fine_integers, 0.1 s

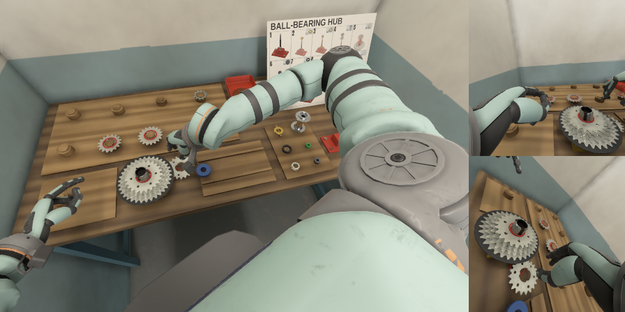R 409 -121 98, 0 0 -100, 94 35 0, 30, tips 19 40 102, 18 86 105, 3 79 105. L 389 110 137, 17 -69 -71, -98 -5 -18, 0, tips 27 -66 80, 24 -92 102, 4 -34 54. Base. Camera 94 -43 578, 41 -34 -84, -58 -81 5
40884,-12140,9816,17880,25824,29,2961,1889,4022,10187,1804,8633,10515,326,7853,10493,38875,11049,13677,18067,-18579,9209,0,2744,-6556,7970,2380,-9179,10235,446,-3411,5391,0,0,0

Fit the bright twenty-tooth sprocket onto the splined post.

40879,-12135,9815,17890,25824,31,3679,1689,2222,10687,1604,8933,10415,326,6053,9893,38869,11033,13678,18065,-18575,9210,0,2736,-6565,7974,2423,-9127,10249,443,-3413,5381,-8,3,0
